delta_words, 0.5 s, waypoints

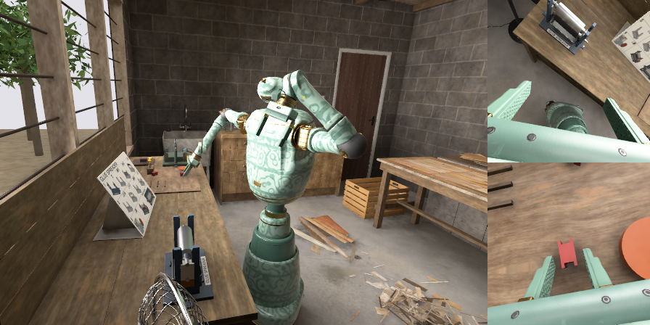R -379 587 1764, -55 82 -16, -29 -1 96, 43. L 96 174 955, -40 91 -13, -61 -16 78, 110. Base. Camera 616, 1 27 96, 100 -4 0

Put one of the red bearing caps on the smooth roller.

R right 0 tipaway 0 close 43 L right 0 B500500500
